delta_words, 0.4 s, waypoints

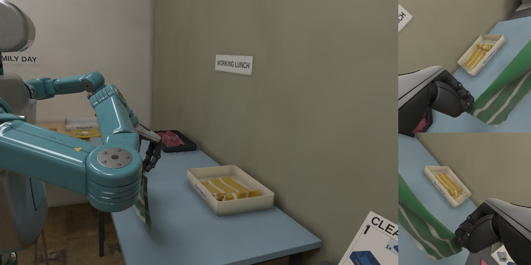R -132 314 830, 3 100 2, 84 -3 54, 0, tips 13 34 124, 22 45 124, 8 46 125. L -296 313 1228, 3 100 1, -98 4 -22, 0, tips 13 -40 124, 22 -47 125, 5 -49 125. Base. Camera 551, 1 24 97, 100 -5 0

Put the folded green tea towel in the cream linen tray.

R right 103 down 101 away 42 tipnear 1 cw 8 tipleft 1t505526490i497486492m498492496 L right 104 down 102 away 43 tipnear 1 ccw 8 tipleft 2t505475489i497516492m499507496 B500500500
